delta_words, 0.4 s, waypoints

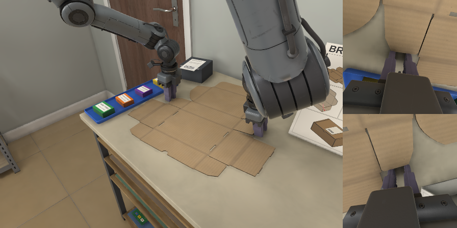R 252 543 656, 19 97 16, 61 -25 75, 19. L -50 547 920, -5 100 5, -67 0 -74, 20. Base. Camera 560, -5 57 82, 100 8 0

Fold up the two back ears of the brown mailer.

R left 10 up 8 away 9 tipnear 7 cw 1 tipleft 13 open 1 L right 5 down 1 near 6 tipnear 1 cw 1 tipright 1 close 1 B500500500
